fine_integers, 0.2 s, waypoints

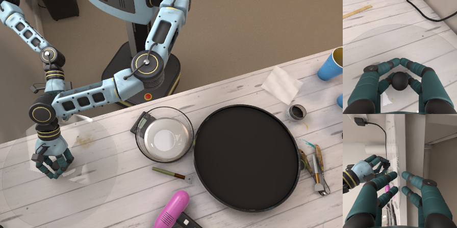R 551 19 1, 78 58 -26, -20 -15 -97, 8, tips 19 -13 131, 19 11 131, -19 11 131, -19 -11 131. L 711 135 31, 62 26 -74, 38 -92 0, 0, tips 18 7 129, 19 -6 128, -19 -13 130, -19 12 130. Camera 649 479 812, -33 -13 -93, -45 89 4
55144,1930,136,-16802,8429,-6525,777,1857,-1257,13122,1857,1140,13136,-1857,1144,13136,-1857,-1143,13136,71136,13547,3076,-27506,-5436,-10637,0,1846,652,12874,1857,-620,12831,-1857,-1259,13011,-1857,1221,13020

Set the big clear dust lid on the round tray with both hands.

55169,1961,229,-16801,8429,-6529,0,1857,-755,13122,1857,539,13137,-1857,543,13136,-1857,-549,13139,71090,13538,3179,-27516,-5442,-10616,0,1846,364,12776,1857,-173,12573,-1857,-115,12564,-1857,50,12532
